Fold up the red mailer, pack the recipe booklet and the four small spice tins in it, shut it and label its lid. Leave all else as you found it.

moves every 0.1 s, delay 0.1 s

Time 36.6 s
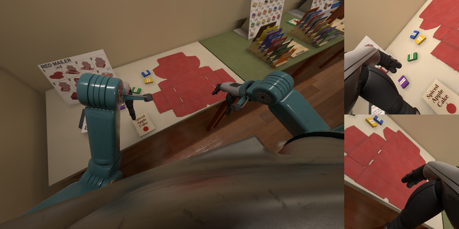C560 R554609328500600500468500595096t515488623i521606624m504606625e613585258 L460595315500600500532500405096t515512623i521394624m504394625e448601249 E482560

hold
R500503500 L500503500
R500510500e500509500 L500511500e500510500
R500519501e500518501 L500522501499500500500e500520501
R500527502499500500500e499523501 L499530502498500499500e499525501
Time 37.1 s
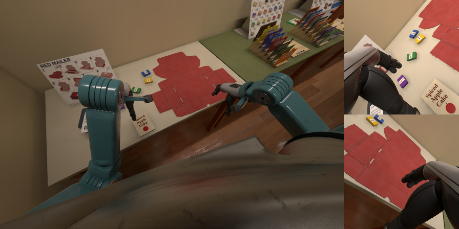C560 R555610327500600500468500595096t515488623i521606624m504606625e613585257 L460596315500600500532500405096t515512623i521394624m504394625e448601248 E482560

R500531502498500500500e498523500 L499532503498500499500e499525499
R500529501498500499500e499522501 L499530502e499524499
R500524500e500520503 L500525501499500500500e500523502
R499516500499500500500e501517505 L500516501499500500500e501519507
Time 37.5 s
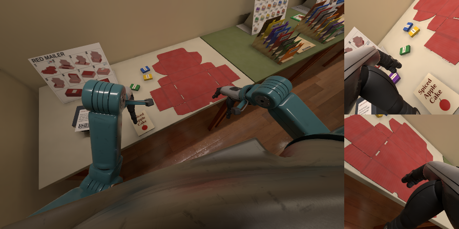C560 R556612325501600498468503595096t515488623i521606624m504606625e613585255 L461600313501600497532497405096t515512623i521394624m504394625e449602245 E482560

Re500509503
R500500501500500500500 L500501500
hold
hold
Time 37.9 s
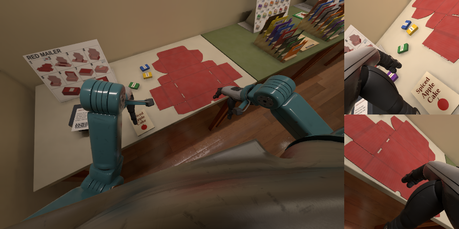C560 R556611325501600497468503595096t515488623i521606624m504606625e614584255 L461598312501600497532497405096t515512623i521394624m504394625e449602245 E482560

R500501500
hold
Ri499500500m500496500
Ri497500500m500476497
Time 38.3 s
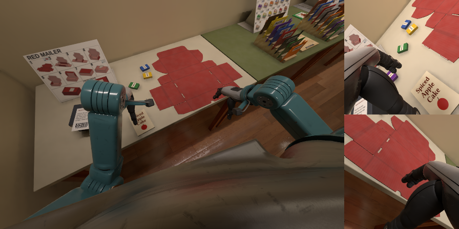C560 R556611324501600497468503595096t515488623i521606624m504605625e614584255 L461599312501600497532497405096t515512623i521394624m504394625e449602245 E482560

Ri496500500m501450480
Ri495500500m502446456
Rm502467457
Rm501488474
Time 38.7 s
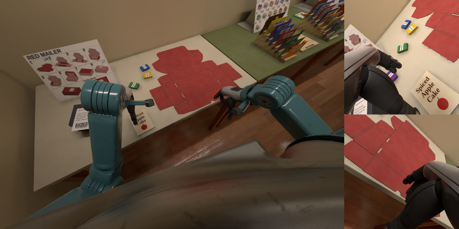C560 R556611324501600497468503595073t515488623i516605624m506546586e614584255 L461599312501600497532497405096t515512623i521394624m504394625e449602245 E482560

hold
Rm500499495
hold
hold
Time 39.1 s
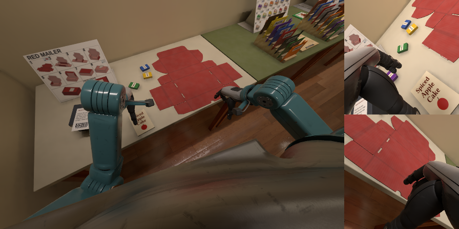C560 R556611324501600497468503595072t515488623i515605624m506544575e614584255 L461599312501600497532497405096t515512623i521394624m504394625e449602245 E482560

hold
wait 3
R482513496495498497500t500503501i500491502 L501504503500508500500t500499500e485500502
R463526492491495495500t500509502i500486502 L502507507500516500500t500494501i500504501m500502500e470500504
R452527491491493495500t500511501i500484497 L501509509500519499500t500499500i500502500e463498505
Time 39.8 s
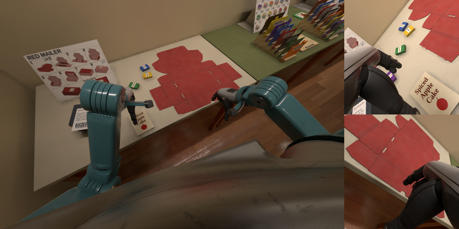C560 R549616323505599491465510593064t515491624i515597626m506544574e610587262 L462600313500600497521497402096t515510624i521396625m504394625e443602246 E482560

R450521488494491497500t500512500i500488492 L502509508500519499500e462496504
R449512485500488501500t500509497i500490485 L503509507500519499500i500498500e462493504
R448505484505486505500t500509493i501491486 L502509508500519499500t500501500e462491505
R447501483507485507500t500512485i500497493 L502509508500519499500e463488505
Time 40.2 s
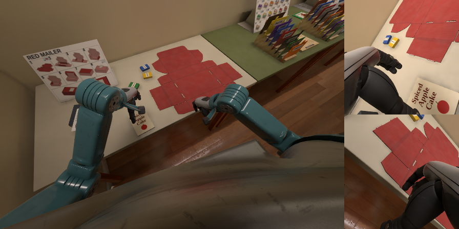C560 R527622317507599490451512586041t516506622i516579611m506544574e597596269 L463604317500600496494496400096t515511623i521395624m504396625e428599248 E482560

R447500483507485507500t500510485i500498496 L502509508500520499500e466487505
R448499483507485507500t500507496i500496498 L502509508501520499500e475489503
R448499484507485506500t500507504i502489496m500500497 L502509508501519499500e484493502
R448499484507484506500t500500499i500501500m500499500 L502509508500519499500
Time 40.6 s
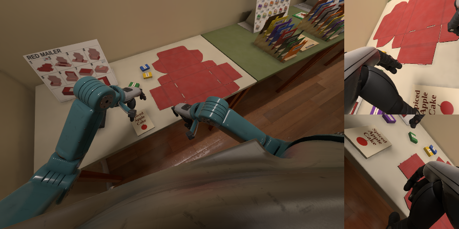C560 R505622310499600501433498574027t516517613i517574607m506544574e585602269 L464608320499600497466497406096t515511623i521396625m504396625e417595250 E482560

R451500484506485506500t500503496i500498500m500500499 L502509508500519500500
R469500490504491505500t500498494i499506501m500500501 L502509508501519500500
R489500496 L503510508500519499500
Rm500500501 L502509508500519499500
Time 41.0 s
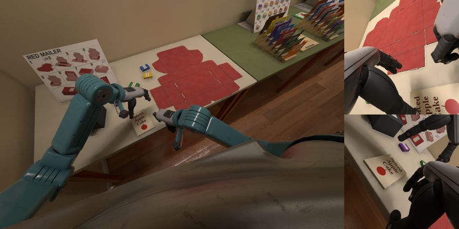C560 R491622306492599507423490563028t516518607i516576607m506544574e578604269 L465612323499600497441497419096t515511623i521396625m504396625e415592252 E482560

L502509508500519500500
L502509508501519500500
L502509508501519500500
L502509508500519500500
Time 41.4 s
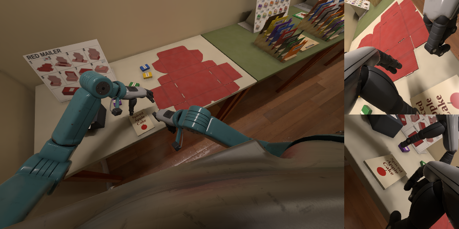C560 R491622306492599507424490564029t516517607i516578607m506544574e578604269 L465615327498600498421497439096t515511623i521396625m504396625e414589256 E482560

L502508507500517499500
L502505505500511499500
hold
hold
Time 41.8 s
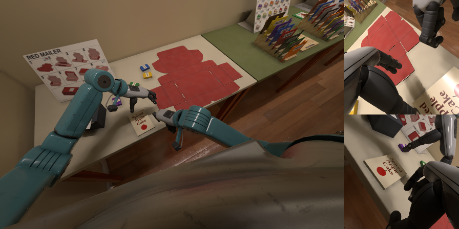C560 R491622306492599507424490564029t516517607i516578607m506544574e578604269 L466618329498600499412498453096t515511623i521396625m504396625e415587259 E482560

hold
B501498500
B502492502
B504483504
B507473505
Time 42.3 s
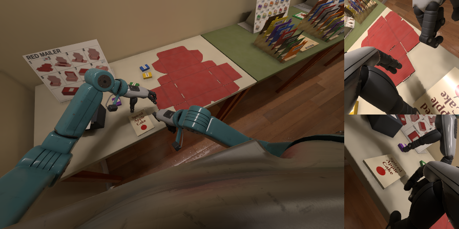C560 R491622306492599507424490564029t516517607i516578607m506544574e580604270 L466618329499600499412498453096t515511623i521396625m504396625e416587260 E482560

B510465506
B512458508
B514452510
B515446511
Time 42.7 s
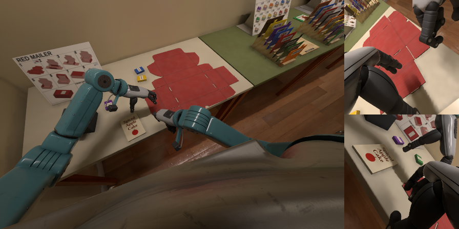C560 R491622306492599507424490564029t516517607i516578607m506544574e581604271 L466618329499600499412498453096t515511623i521396625m504396625e417587260 E482560

B517441511
B518438512
B518436512
B518435513
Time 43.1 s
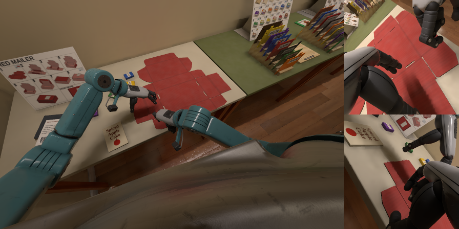C560 R491622306492599507424490564029t516517607i516578607m506544574e581604271 L466618329498600498412498453096t515511623i521396625m504396625e418587260 E482560

B519435513
B518436512
B517439511
B516444511
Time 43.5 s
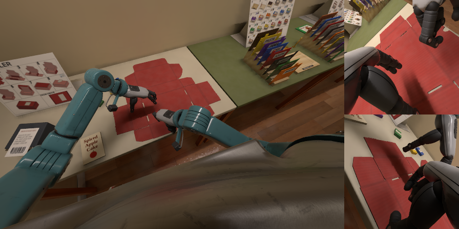C560 R491622306492599506424490564029t516517607i516578607m506544574e581604271 L466618329498600498412498453096t515511623i521396625m504396625e417587260 E482560

B515449510
B513455509
B511462508
B508470506
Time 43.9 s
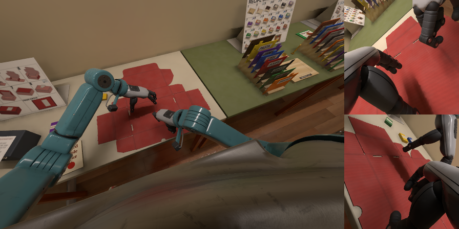C560 R491622306492599506424490564029t516517607i516578607m506544574e580604270 L466618329498600498412498453096t515511623i521396625m504396625e416587259 E482560

B506478504
B504487503
hold
hold
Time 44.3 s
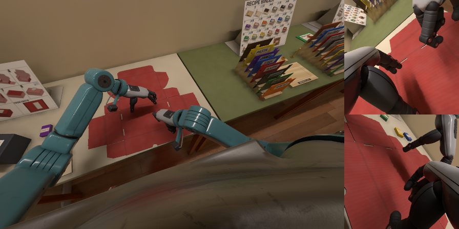C560 R491622306492599506424490564029t516517607i516578607m506544574e578604269 L466618329498600498412498453096t515511623i521396625m504396625e414587259 E482560

hold
hold
hold
hold
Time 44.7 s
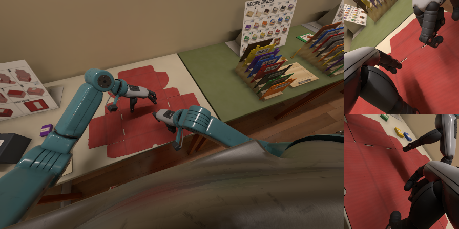C560 R491622306492599507424490564029t516517607i516578607m506544574e578604269 L466618329498600498412498453096t515511623i521396625m504396625e415587259 E482560

hold
E510493
E533478
E558461
E570454
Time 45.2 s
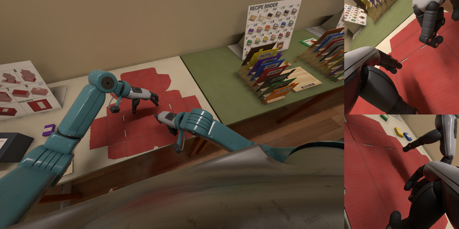C557 R497623305493599507429490569029t516517607i516578607m506544574e581605262 L474619330498600499409498460096t515511623i521396625m504396625e417588264 E486557

E558461
hold
hold
hold
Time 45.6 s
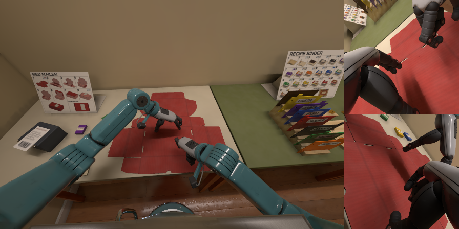C548 R514626302494599509446490584029t516517607i516578607m506544574e586608240 L497622331498600499402498482096t515511623i521396625m504396625e427591280 E499548

hold
hold
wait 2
R515501514498499498500 L477501504500497501500
R530501529496497497500 L454501508500494501500
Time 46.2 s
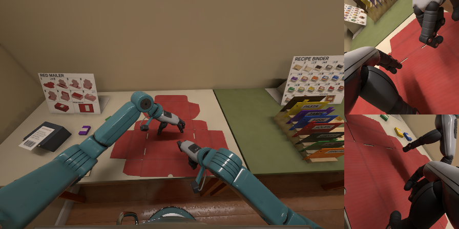C548 R515626302495600508447490584029t516517607i516578607m506544574e587608241 L497622331498600499402498482096t515510623i521396625m504396625e425591280 E500548

R536501536494496496500 L444502510499493501500
R536502535494497496500 L444502509499493502500
R537502535495497496500 L444501509499492502500
R537501535495497496500 L444501509500492502500
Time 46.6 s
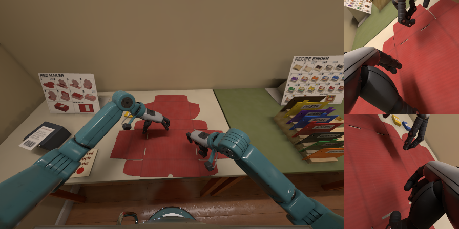C548 R530627316500600500443500582029t516517607i516578607m506544574e596601252 L474622335496600498404495472096t515510623i521396625m504396625e411590275 E500548

R536501536495497496500 L445502509499493502500
R536501536495496496500 L445502509499493502500
R536501535495496496500 L444501509499492502500
R536503534495497496500 L444502509500492502500
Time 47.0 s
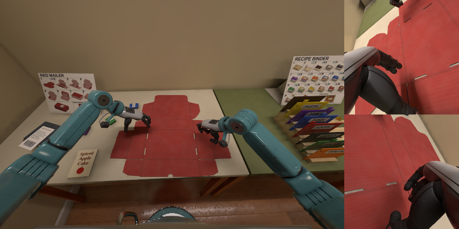C548 R546627331506600493438509578029t516517607i516578607m506544574e600594262 L450623339494600497408493462096t515510623i521396625m504396625e400586270 E500548

R535507531495498497500 L446506509500493502500
R535513526496498497500 L449511509500494502500
R532521517 L457520507
R527526509 L467528505
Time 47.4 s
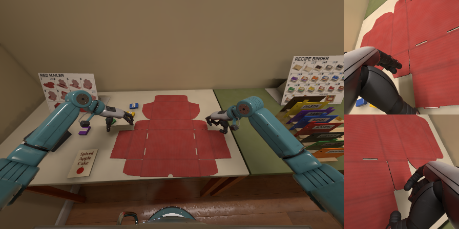C548 R561631343511598486436517575029t516517607i516578607m506544574e601589268 L428626343492600496412491453096t515510623i521396625m504396625e394583267 E500548

R516522503 L481524502
R506514501 L493515500
R500510500 L500509500
R499509499 L501508500
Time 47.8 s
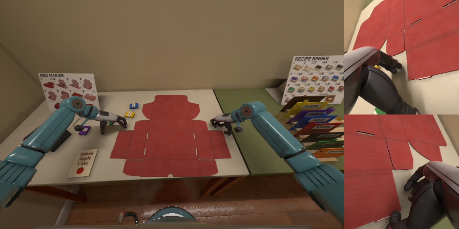C548 R566639345511599487436517575029t516517607i516578607m506544574e600590267 L421635343492600496412491453096t515510623i521396625m504396625e394584267 E500548

L501506500
R500504499i500500501
hold
Lm499498501
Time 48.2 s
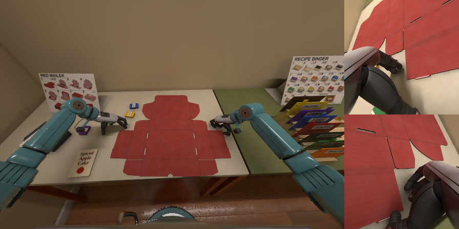C548 R566641345511599488436516575029t516517607i516577606m506544574e600590267 L421636344493600497412492453096t515510623i521396625m504397625e394585267 E500548

Ri500501502
R500503497 L500504497
R500503492 L500504493
R500503488 L500504489m500498500
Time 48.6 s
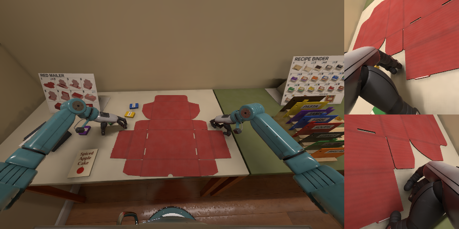C548 R566640344511599488436516576029t516517607i516577607m506544574e601590266 L421636343493600497412492452096t515510623i521396625m502395625e394585265 E500548

R500503486 L501504486
R500503486 L500503486m502500501
R500503487 L500503487m503502501
R501503487 L500503487
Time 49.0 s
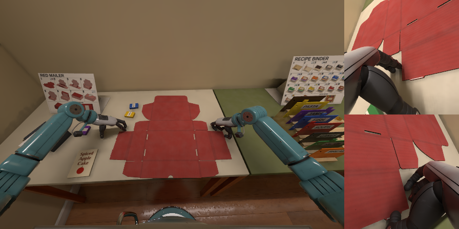C548 R566640339511599488437516576029t516517607i516577607m506544574e603591262 L421636338493600497412492452096t515510623i521395625m503392625e391586261 E500548

R500503486i500501502 L500503486m503504501
R499497489 L502497489i500501500m502505501
R497488494 L504487494
R490478496 L512476497m500503500
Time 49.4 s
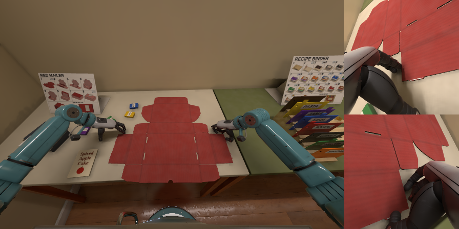C548 R566638335511599487436517575030t516517607i516579609m506544574e606591259 L422634334492600496412491453096t515511623i521397625m506396626e389585258 E500548

R479470491i500499499 L525469496499501500500m499500500
R471475480502501502500 L537475495499503499500
R468488470504502503500i500499499 L546489496500505499500
R468500464505503504500i500500499 L551500498500506499500
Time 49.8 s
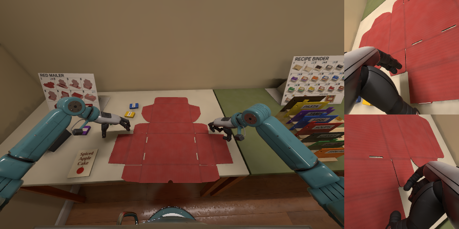C548 R555629327509599490437513577029t516517607i516577608m506544574e606592257 L436624332492600496411491456096t515511623i521396625m505396626e391585261 E500548

R468504463505504505500 L552504499500507498500
R468505462505504505500 L551504500501507498500
R468505462506503505500 L551505499501507498500
R467506462506503505500 L551504499501507498500
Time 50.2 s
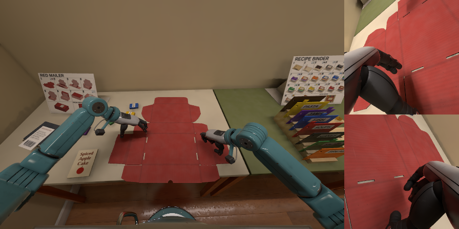C548 R541631312502600498441503581029t516517607i516578607m506544574e605598244 L458626332494600498406493465096t515511623i521396625m505396626e402590268 E500548

R468506462506504504500 L551505499500507498500
R468506463506504504500 L551505500500507498500
R468505463506503504500 L551505499501507499500
R475504471504502503500 L551504499501507499500
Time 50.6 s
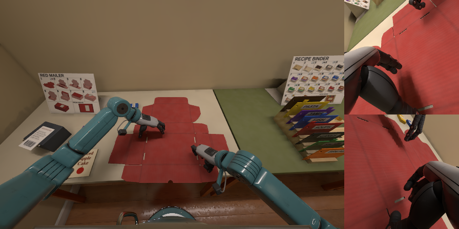C548 R527633296496600507446492584029t516517607i516578607m506544574e598604228 L480628332496600498403495475096t515511623i521396625m505396626e415592275 E500548

R488502485502501502500 L551504499501506498500
L540503500501505498500
L520502500
hold
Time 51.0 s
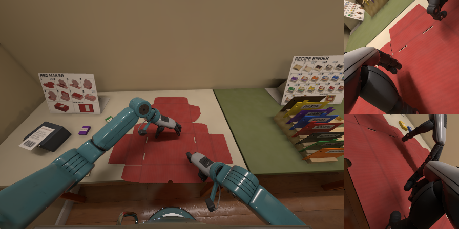C548 R524633293494599509447489584029t516517607i516578607m506544574e596605224 L495629332497600499402497482096t515511623i521396625m505396626e426593279 E500548

hold
hold
B499501500
B493502499
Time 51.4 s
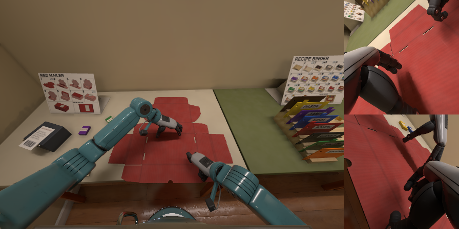C548 R524634293494599509447489584029t516517607i516578607m506544574e596604224 L495629332497600500402497482096t515511623i521396625m505396626e426593278 E500548

B484503498
B482503498
B489502499
hold
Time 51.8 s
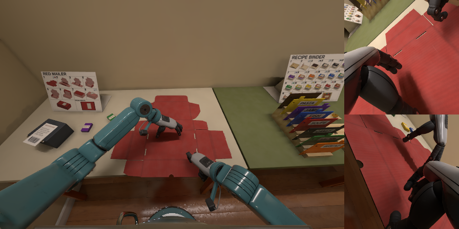C548 R524633293494599509447489584029t516517607i516578607m506544574e596605226 L496629332498600500402498482096t515511623i521396625m505396626e426593280 E500548

hold
hold
hold
hold
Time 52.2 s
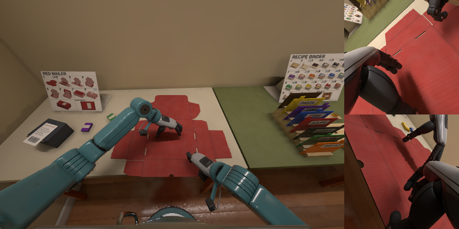C548 R524633293494599509447489584029t516517607i516578607m506544574e596605225 L495629332498600500402498482096t515511623i521396625m505396626e426593279 E500548

hold
R501505493 L502510501
R502508486 L503519501
R501507488 L502519500
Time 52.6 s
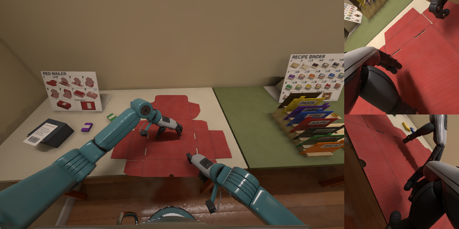C548 R525635290494599509447490584029t516517607i516578607m506544574e597604222 L496633332498600499402498482096t515511623i521396625m505396626e427594278 E500548

L501513500
L500511500
L499512500m499499500
L498515500m499498500
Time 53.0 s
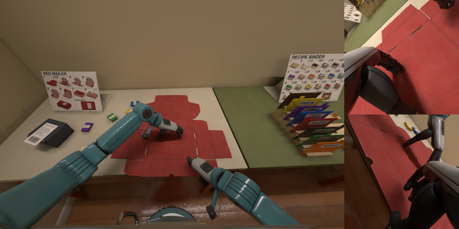C548 R525636289494599509447489584029t516517607i516578607m506544574e597603221 L497636333500600501402500482096t515511623i521396625m505398625e427595277 E500548

L498518499m499497500
Lm498496501
Lm498495502
L497516499i500499500m498494502
Lm497493503
hold
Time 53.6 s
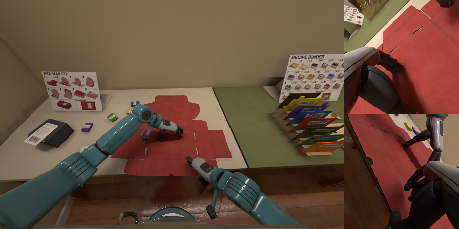C548 R525636289494599509447489584029t516517607i516578607m506544574e597604221 L497637333502600502402502482096t515511623i521396625m505399624e427595277 E500548

Lt500498500m497492502
R501500502 Lt500498501m496491502
R501501503 Lm496490501
R502501504 L498517499497499506500m496490501
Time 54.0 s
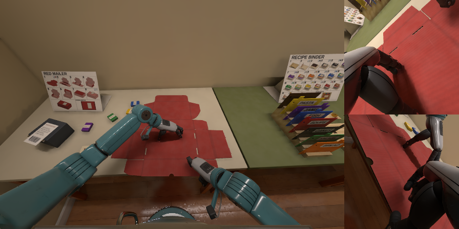C548 R525636289494599509447489584029t516517607i516578607m506544574e598604221 L497637333503600502402503482096t515511623i521395625m505399625e427595277 E500548

Lm496489501
Lm495489501
hold
Lt500499500m495488500
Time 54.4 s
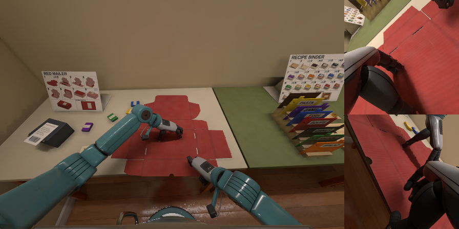C548 R525636290494599509447489584029t516517607i516578607m506544574e598603222 L497636333503600502402503482096t515510624i521395625m505398626e427595277 E500548

R499502502502499501500
R497506502506496504500 L499517500m495487499
R495510501509494507500 Lm494487499
R495511501510494508500 Lt500499500m494487499
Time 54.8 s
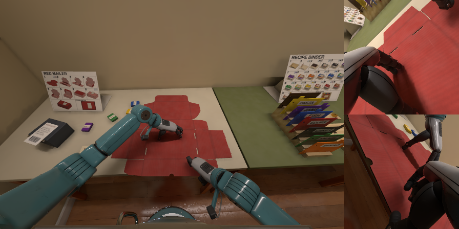C548 R524637290491598515444483581029t516517607i516578607m506544574e600602219 L497636333503600502402503482096t515510623i521395625m505397626e427595277 E500548

R495511501511494509500 Lt500499499m495489499
R495512502511494509500 Lm497493500
R496510504509495507500 Lt500497500m497495500
R499506509 Lt500494501m498497500
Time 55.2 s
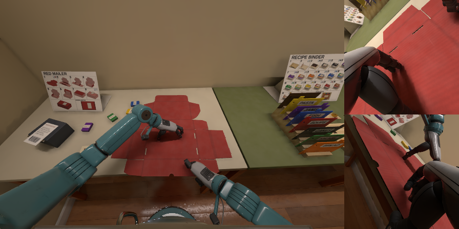C548 R521642290477593528441464572029t516517607i516578607m506544574e603599215 L497637333502600502402502482096t515511622i521395625m502390625e427595277 E500548

R500502512501499501500 Lt500494502m498498501
R500500514 Lm498499501
R501496512499500500500 Lm499500501
R501488508498501499500 Lm499501501
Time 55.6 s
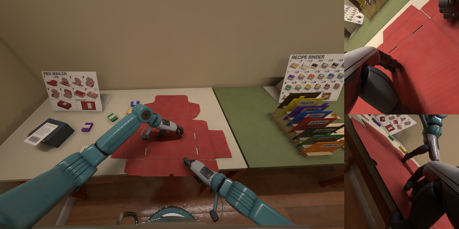C548 R521642295475592530440461570029t516517607i516578607m506544574e603600219 L497637333502600502402502482096t515511623i521395625m503390624e427595277 E500548

R502481507496502497500 Lm499502502
R503478509493504495500 Lt500495501m499503502
R505478512490506493500 Lm500505502
R505479515488507491500 Lm501506502
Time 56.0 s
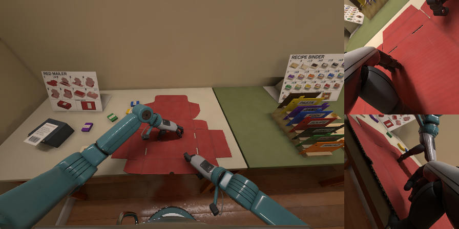C548 R522635297481595524441470575031t517515608i516578607m506544574e602601225 L497637333501600502402502482096t516511623i521395625m502390624e427595277 E500548

R505480519488506491500t498502498 Lm501507503
R505480526490505493500 Li500501500m502509503
R504482532493504495500t497502498 Lt499495501m502510503
R503487536t496502498 Lm502511503
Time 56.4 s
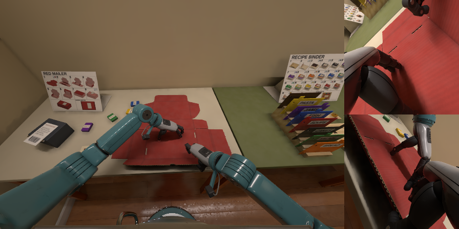C548 R524628305493599511446487583030t518516608i516578607m506544574e596604240 L497637334501600502402501481096t516511623i521396625m502389624e427595277 E500548

R502494537t496502498 Lm503512503
R501502537t496502498 Lm503514503
R501509536 Lm503515503
R501516533t497502498 Lm504516503
